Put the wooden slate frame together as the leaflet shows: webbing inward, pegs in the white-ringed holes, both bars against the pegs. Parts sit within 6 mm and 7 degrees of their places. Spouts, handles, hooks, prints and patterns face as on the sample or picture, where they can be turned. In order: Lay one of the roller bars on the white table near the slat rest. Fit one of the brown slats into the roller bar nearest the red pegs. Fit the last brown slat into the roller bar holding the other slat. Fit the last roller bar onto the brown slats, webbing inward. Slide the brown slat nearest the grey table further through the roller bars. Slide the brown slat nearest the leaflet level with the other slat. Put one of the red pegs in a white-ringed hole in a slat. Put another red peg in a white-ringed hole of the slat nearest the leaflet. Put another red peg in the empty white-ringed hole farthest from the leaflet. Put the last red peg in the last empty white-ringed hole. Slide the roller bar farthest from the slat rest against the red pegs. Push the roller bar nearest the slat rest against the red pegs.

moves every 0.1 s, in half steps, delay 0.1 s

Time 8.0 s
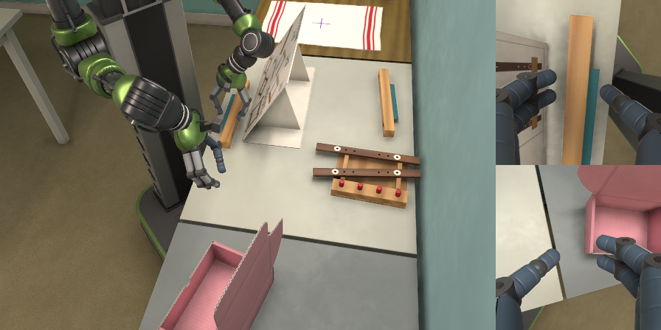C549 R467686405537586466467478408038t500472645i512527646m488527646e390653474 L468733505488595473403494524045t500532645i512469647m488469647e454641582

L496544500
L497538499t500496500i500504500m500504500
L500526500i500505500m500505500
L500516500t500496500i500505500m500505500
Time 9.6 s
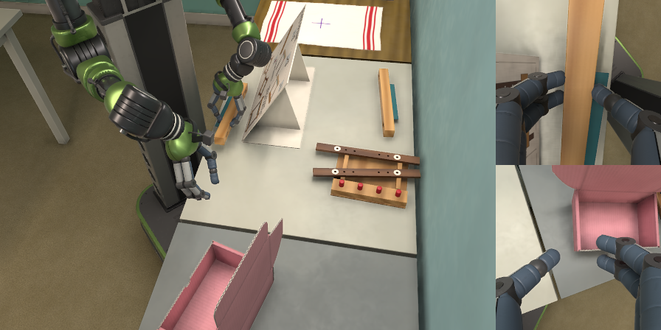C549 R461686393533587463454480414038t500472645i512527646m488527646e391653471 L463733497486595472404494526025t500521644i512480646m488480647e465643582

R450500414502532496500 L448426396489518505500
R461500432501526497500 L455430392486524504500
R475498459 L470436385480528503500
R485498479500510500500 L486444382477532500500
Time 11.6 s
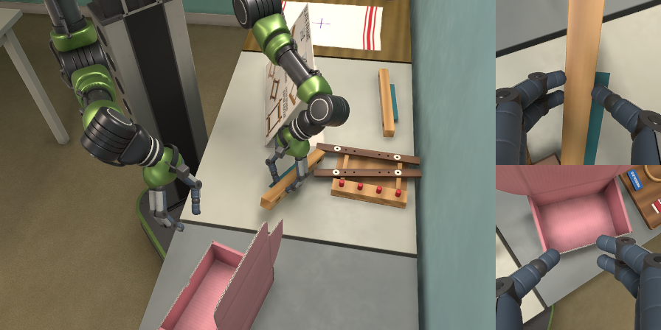C549 R453686379527587458438483423038t500472645i512527646m488527646e392652466 L508727430481592465415502552025t500521644i512479646m488480646e494647512

L535528507521458504500
L532532506518458503500
L524538504514466503500
L515540502508476502500
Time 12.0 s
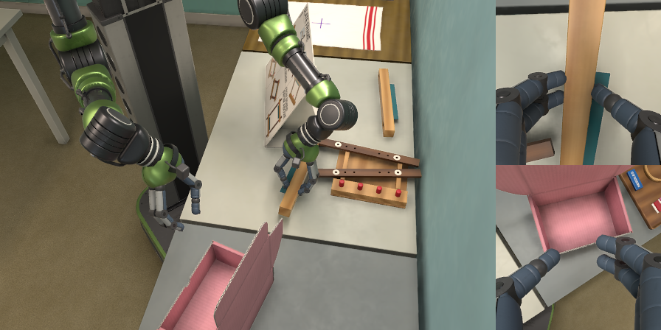C549 R453686379527587458438483423038t500472645i512527646m488527646e392652466 L513733431486595472405495530025t500521644i512480646m488480646e497646509

L508532502
L502520503502494499500
L499508503500498500500
hold
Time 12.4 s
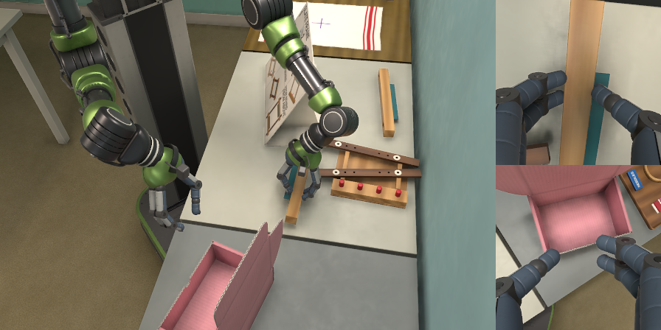C549 R453686379527587458438483423038t500472645i512527646m488527646e392652466 L515738431488596473403494525025t500521644i512480646m488480646e499644506

hold
hold
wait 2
L501504502498498501500
L501510502498496501500
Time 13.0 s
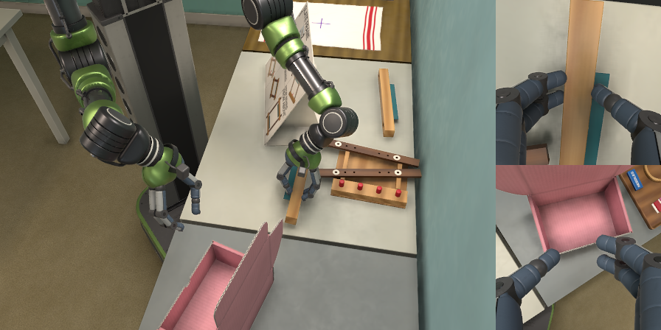C549 R453686379527587458438483423038t500472645i512527646m488527646e392652466 L515738431487596473403494525025t500521644i512480646m488480646e499644506

L503514501
L501516502
L500512500
L500508500t500490497i500509497m500509497
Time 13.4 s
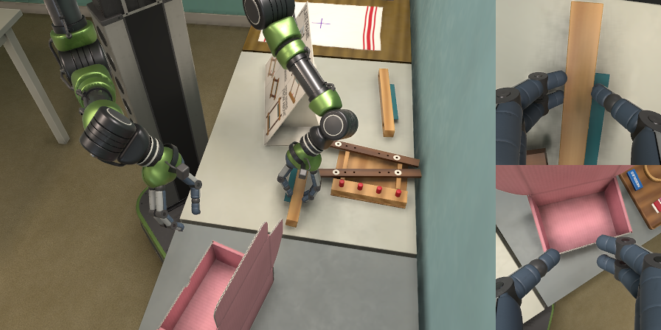C549 R453686379527587458438483423038t500472645i512527646m488527646e392652466 L515741430487595473403494523024t500521644i512480646m488480646e501643504

Lt500496499i500503499m500503499
Lt500501500i500499501m500499501
Lt500501500i500497501m500497501
L499502503t500502499i500496500m500496500
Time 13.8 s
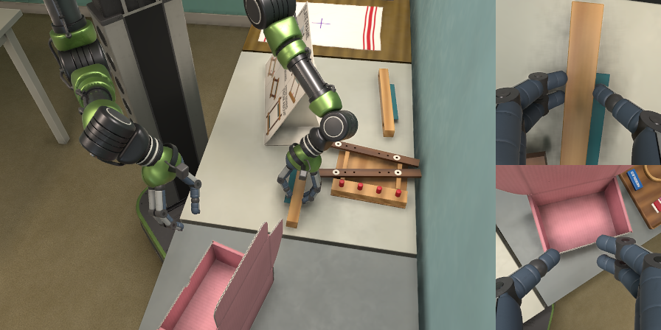C549 R452686379527587458438483423038t500472645i512527646m488527646e392652466 L515742430487595473403494523028t500524645i512480646m488479647e501642503

Lt500503500i500495500m500495500
Lt500508500i500491500m500491500
Lt500506501m500493500
hold
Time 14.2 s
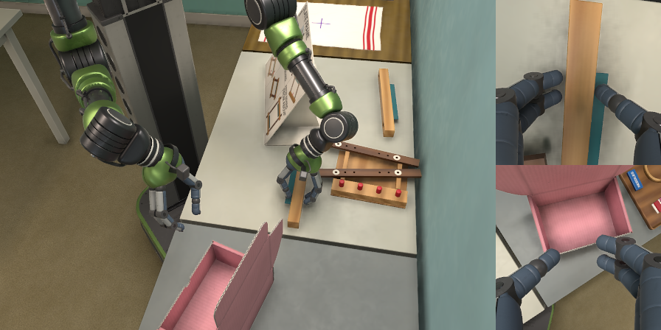C549 R453686379527587458438483423038t500472645i512527646m488527646e392652466 L515742430487595473403494523040t500529645i512472647m488472647e501643503

Lm500498500
hold
hold
L500498504500498500500 B500499499
L503498512 B502499497
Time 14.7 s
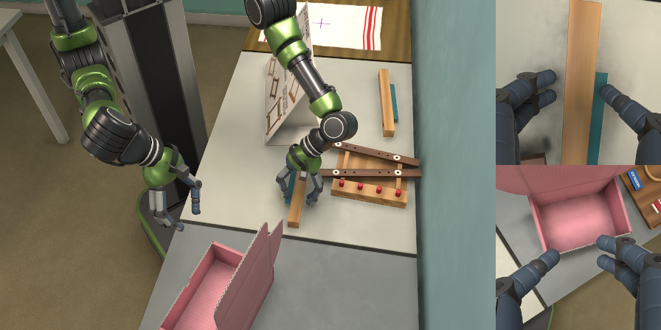C549 R453686379527587458438483423038t500472645i512527646m488527646e392652466 L515742430487595473403494523045t500532645i512469647m488469647e501643503

L505498520500496500500 B504498494
L511498529500496500500 B506497491
L514500538500494500500 B508496488
L518500548500494500500 B510496485
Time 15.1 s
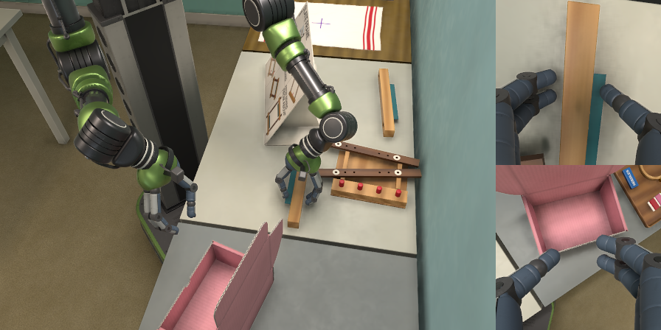C549 R449686376526587458436483425038t500472645i512527646m488527646e391652464 L515742430487595473403494523045t500532645i512469647m488469647e499645503

L520500556500492500500 B511495483
L523498564500490500500 B512495481
L525498568499490498500 B513494479
L527498574500490497500 B514494478
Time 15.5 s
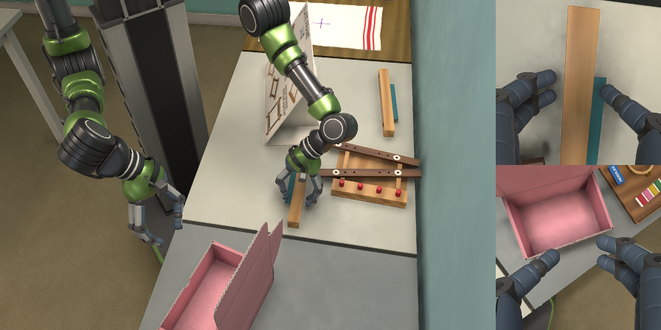C549 R443686369524587457433483428038t500472645i512527646m488527646e389652461 L515742429487595473403493523045t500532645i512469647m488469647e497648503

L528500576502488499500 B514493477
L528500577502488499500 B514494477
L526500576500488500500 B514494477
L526498574500490500500 B514494478
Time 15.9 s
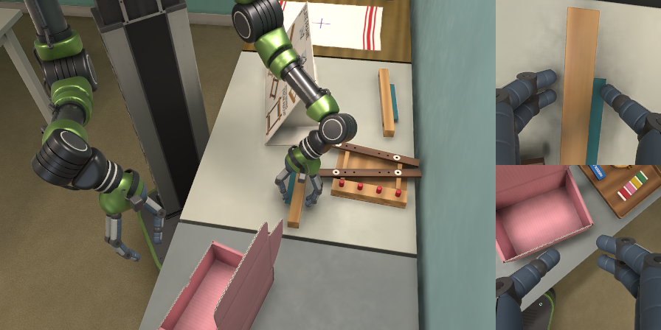C549 R431686361521587455427483433038t500472645i512527646m488527646e384652456 L514742429488595473403494523045t500532645i512469647m488469647e492652502

L526498572500490500500 B513494480
L525498566500490500500 B512494481
L522500561500490500500 B511495483
L518500552 B510496485
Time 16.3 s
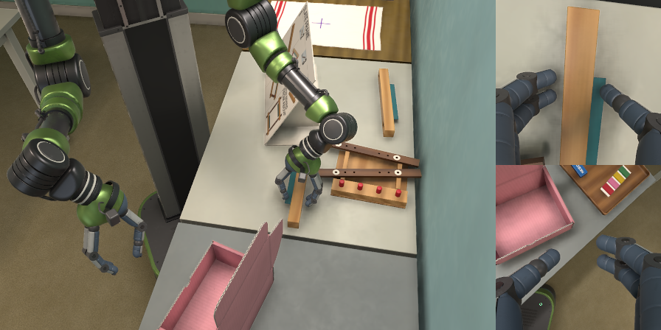C549 R423686355518587454424483438038t500472645i512527646m488527646e381652452 L514742429487595473403494523045t500532645i512469647m488469647e488653500

L516500543501494499500 B508497488
L514498534 B506497491
L510498524500496500500 B503498494
hold
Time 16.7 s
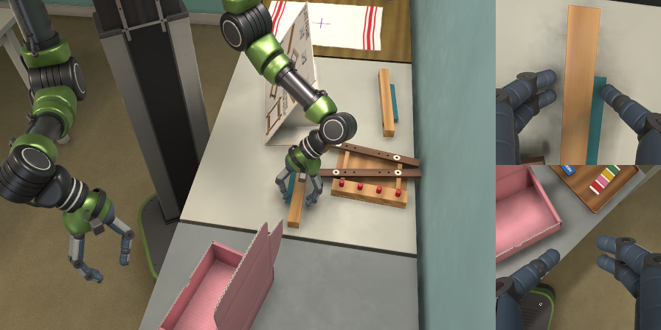C549 R418686352517587453422483440038t500472645i512527646m488527646e379652451 L515742429488595473403494523045t500532645i512469647m488469647e485653498

hold
hold
L500500503
hold
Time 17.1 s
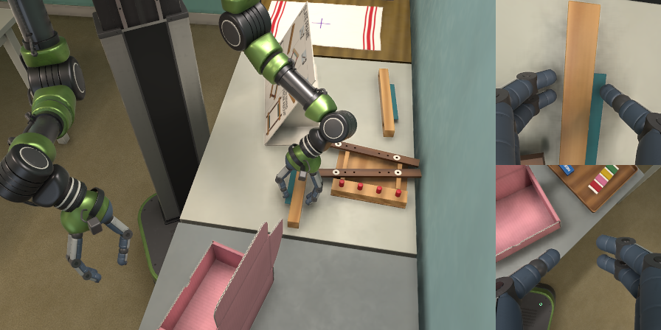C549 R418686352517587453422483440038t500472645i512527646m488527646e379652451 L515742430487595473403494522045t500532645i512469647m488469647e485653499

hold
hold
hold
hold
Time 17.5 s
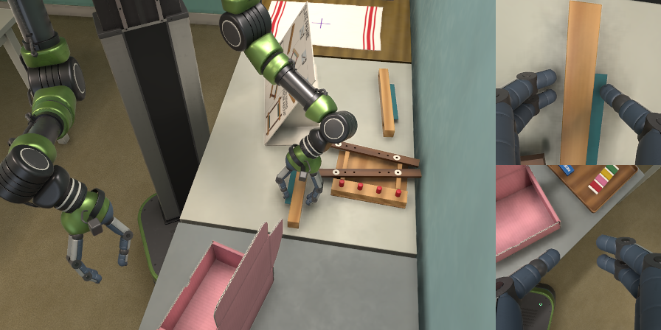C549 R418686352517587453422483440038t500472645i512527646m488527646e379652451 L515742430487595473403494523045t500532645i512469647m488469647e485653498

Lt500495500i500505500m500505500
hold
Lt500495500i500505500m500505500
Lt500495500i500505500m500505500
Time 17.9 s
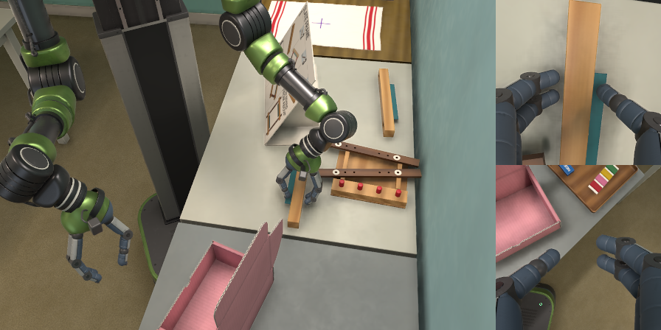C549 R418686352517587453422483440038t500472645i512527646m488527646e379652451 L515742430487595473403494523036t500527645i512474647m488474647e485653498

Lt500495500i500505500m500505500
Lt500495500i500505500m500505500
Lt500495500i500505500m500505500
L500498500t500499500i500501500m500501500
L500496497t500495498i500504498m500505498
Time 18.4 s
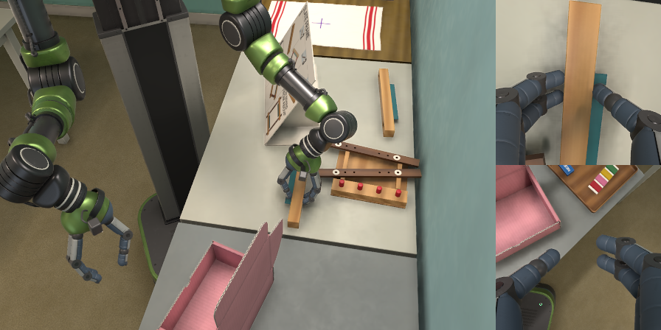C549 R418686352517587453422483440038t500472645i512527646m488527646e379652451 L515742430488595473403494523027t500522646i512478647m488478647e485653498

L497492489500502500500t500489496i500508497m500509497
L493492473t500485494i500512496m500512496
L487492456
L486494446t500486495m500512496
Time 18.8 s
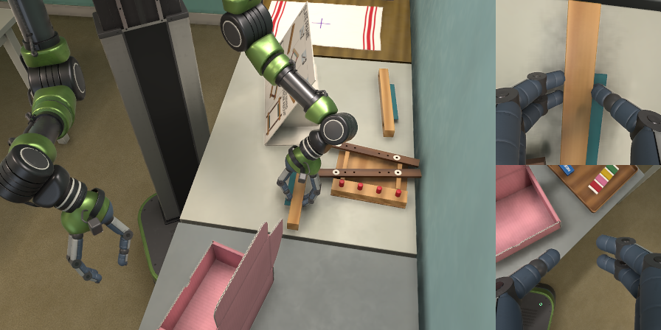C549 R418686352517587453422483440038t500472645i512527646m488527646e379652451 L514741426487595473403494523025t500521645i512479646m488479647e487653497

L486496441499502499500
L486498446
L489498452
L491500469
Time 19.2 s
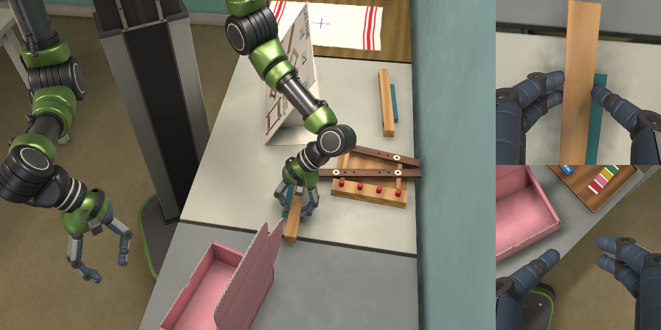C549 R418686352517587453422483440038t500472645i512527646m488527646e379652451 L512741416488595473403494524025t500521645i512479646m488479647e490652491

L494504486t500490496i500509497m500509497
Lt500497499i500503499m500503499
L499502501t500501500i500499500m500499500
Lt500502500i500498500m500498500
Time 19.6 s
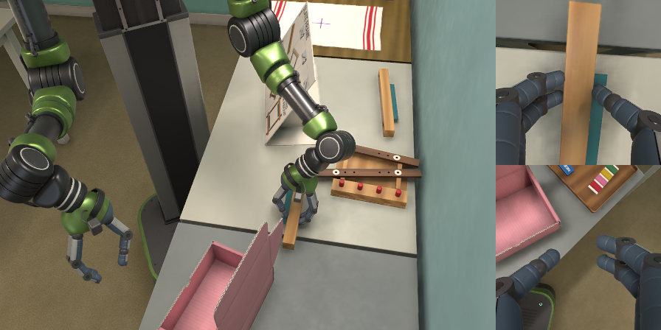C549 R418686352517587453422483440038t500472645i512527646m488527646e379652451 L511742414488595473403494524026t500522645i512478646m488478647e490652489

Lt500503500i500497500m500497500
Lt500503500i500496500m500496500
Lt500507500i500493500m500492500
Lt500507500i500494500
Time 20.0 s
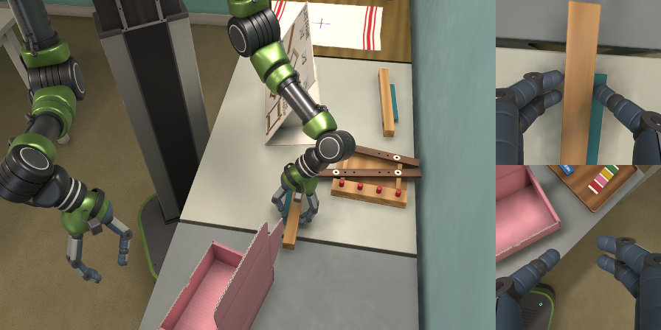C549 R418686352517587453422483440038t500472645i512527646m488527646e379652451 L511742414488595473403494524036t500527645i512473646m488473647e491652489

Lm500496500
Lt500502501
Li500499500
Lt500501500
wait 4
L500498503
hold
hold
R500508506 L500484503
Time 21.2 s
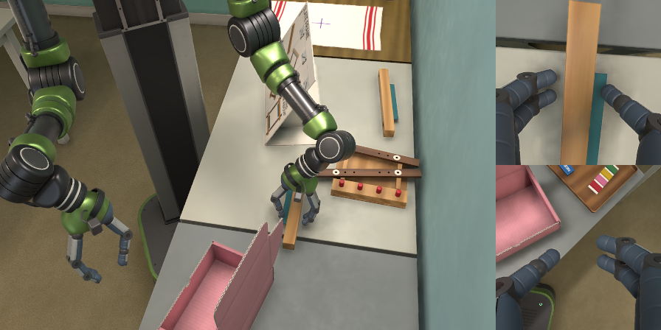C549 R418686352517587453422483440038t500472645i512527646m488527646e379652451 L511742414488595473403494524046t500532645i512469646m488469647e490652489

R501520513 L503470503499502499500t500496500i500504500m500504500
R504544524 L514460514496512490500t500498500i500502500m500502500
R509564534 L528458525493522482500t500493499i500506499m500506499
R513584544 L541466538489532475500t500499500i500501500m500502500
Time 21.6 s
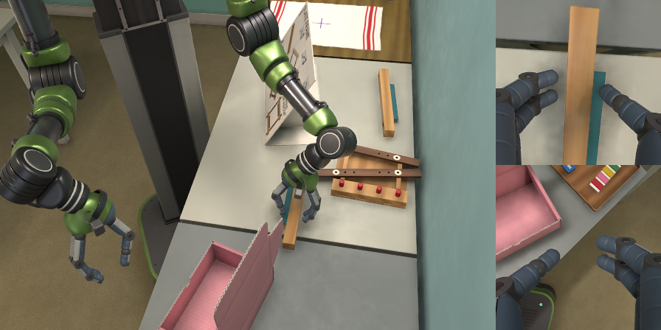C549 R418689353517587453422483440038t500472645i512527646m488527646e379652453 L512738415489595472404496526042t500530645i512471646m488472647e489652491

R513596549 L550474544489536472500t500494499i500505499m500506499
R513598549 L554482548493538470500t500501501i500499501m500499501
R513592547 L558486549496538470500
R510574538 L561490549497538472500
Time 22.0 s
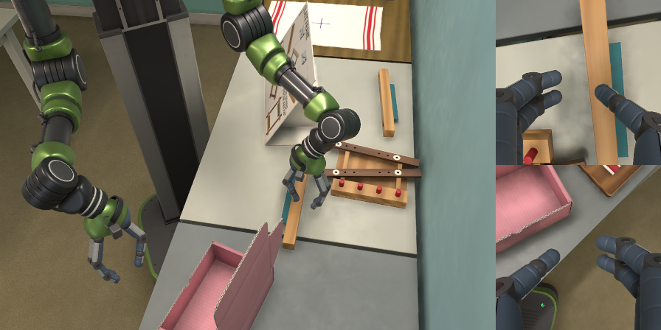C549 R421707362516587453422483440038t500472645i512527646m488527646e378653462 L521733423499594467413515547035t500527645i512474646m488475647e485653498

R506554528 L562492551499540473500m500499500
R504532518 L561494552501540473500
R501518510 L562494554504542473500
L564494552507542476500
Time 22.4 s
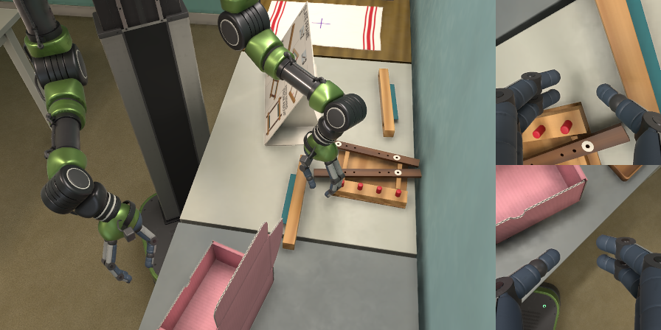C549 R422716366516587453422483440038t500472645i512527646m488527646e377653465 L532732431506594466430528566038t500528646i512473647m488473647e484653500

R499502504 L564494552508542477500
L564496552511542480500
L565498554514542480500
L567500552516544484500
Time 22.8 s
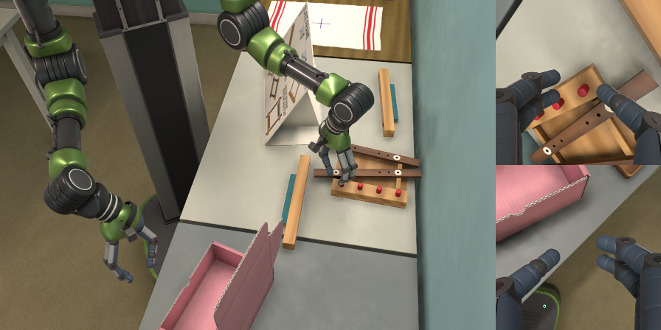C549 R422717367517587453422483440038t500472645i512527646m488527646e377653465 L542731439509594468450532580038t500528646i512473647m488473647e484653500

L567500552517544486500
L565500551518544490500
L564500549520542491500
L564500549523542494500
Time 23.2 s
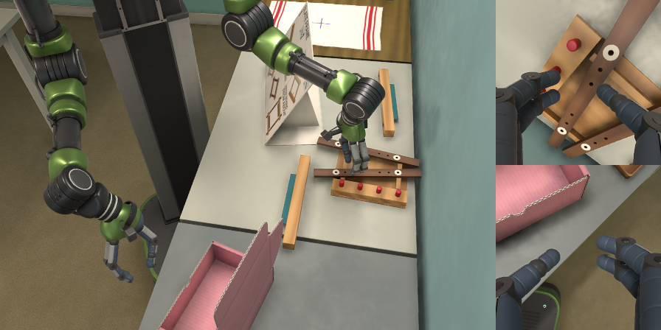C549 R422717367517587453422483440038t500472645i512527646m488527646e377653465 L554731448509596474476527593038t500528646i512473647m488473647e487653498

L561502549523542497500
L561502549523544500500
L559504548523542503500
L557502542521540504500
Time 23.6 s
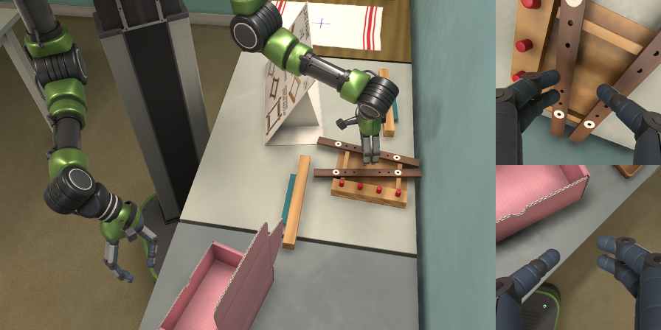C549 R422717367517587453422483440038t500472645i512527646m488527646e377653465 L566732458505599486505514599038t500528646i512473647m488473647e494652494

L550504538520534506500
L534502528516526504500
L521500518510516504500
hold
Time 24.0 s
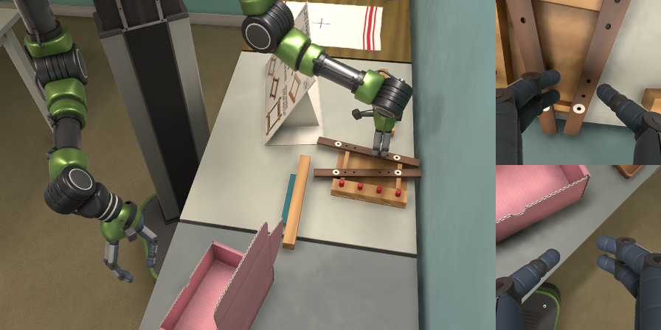C549 R423717367516587453422483440038t500472645i512527646m488527646e377653465 L575733464499600496524504597038t500528646i512473647m488473647e500651492

hold
hold
hold
L499510501500504497500
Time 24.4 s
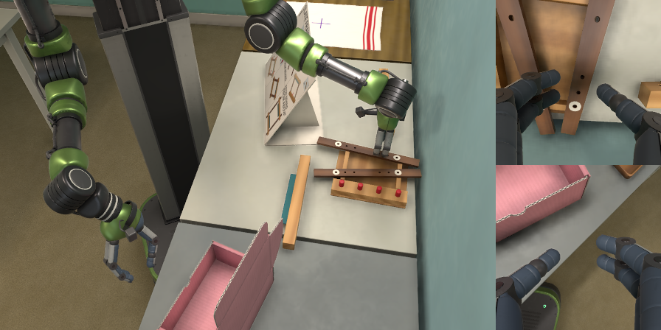C549 R422717367517587453422483440038t500472645i512527646m488527646e377653465 L575733465498600498526503597038t500528646i512473647m488473647e501650491

L499520504500510497500
L499534507500518497500
L499542510501522499500
L499542507
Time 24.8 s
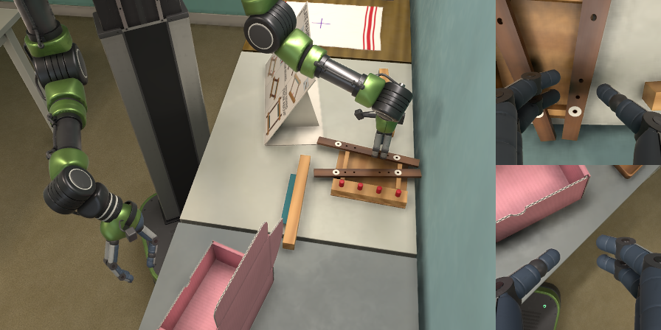C549 R422717367516587453422483440038t500472645i512527646m488527646e377653465 L575738466499600498534502594038t500528646i512473647m488473647e500651492

L499534504t500495500i500505500m500505500
L499522501499502499500i500506500m500506500
L499514501t500494500i500506500m500506500
Lt500495500i500506500m500506500
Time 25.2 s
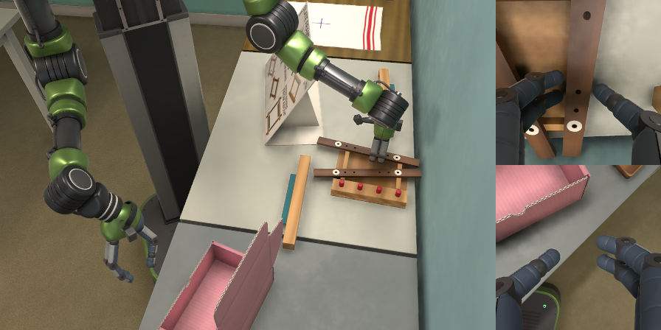C549 R423717367516587453422483440038t500472645i512527646m488527646e377653465 L575743466500600498537502593030t500524646i512477647m488478647e502650491

Lt500495500i500506500m500506500
Lt500494500i500506500m500506500
Lt500497499i500503499m500503499
Lt500492496i500506497m500506497
L499498501t500487495i500509496m500510496
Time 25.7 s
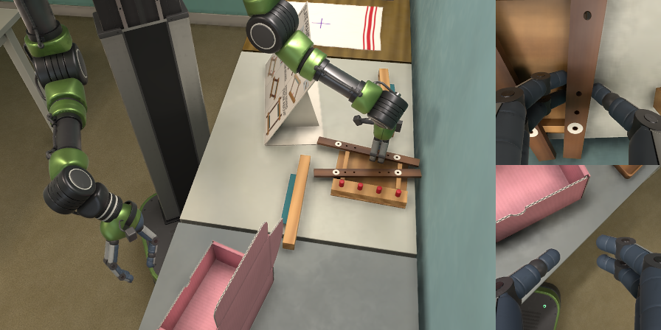C549 R422717367517587453422483440038t500472645i512527646m488527646e377653465 L575743466500600498537502593023t500521646i512481647m488481647e502650491

L499484501t500486495i500510496
L493470499m500511496
L466460486500498500500
L434456470497496500500
